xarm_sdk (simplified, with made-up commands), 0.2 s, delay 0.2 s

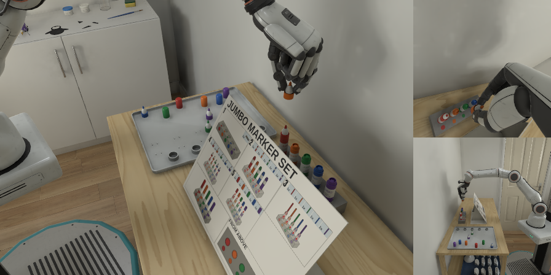R 685 -461 293, -2 2 -100, 41 -91 -3, 2, tips 22 51 176, 22 84 178, 9 64 89, -14 61 80, -31 59 72. Base. Camera 130 -900 715, 44 63 -64, 79 -61 -6
arm.set_servo_cartesian([684.6, -460.9, 293.4, -178.4, 0.7, 24.2])
arm.set_gripper_position(13)
arm.move_thumb(21.6, 50.6, 176.5)
arm.move_index(22.3, 83.8, 177.9)
arm.move_middle(9.5, 64.3, 89.1)
arm.move_ring(-14.0, 61.2, 79.7)
arm.move_little(-30.9, 59.0, 72.5)
base.move(0.0, 0.0, 0.0)

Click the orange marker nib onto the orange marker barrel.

arm.set_servo_cartesian([705.1, -483.7, 198.4, -179.0, 0.0, 28.5])
arm.set_gripper_position(2)
arm.move_thumb(23.4, 66.0, 171.6)
arm.move_index(24.5, 70.4, 173.7)
arm.move_middle(9.4, 63.8, 89.2)
arm.move_ring(-14.4, 60.9, 79.8)
arm.move_little(-30.1, 58.8, 73.1)
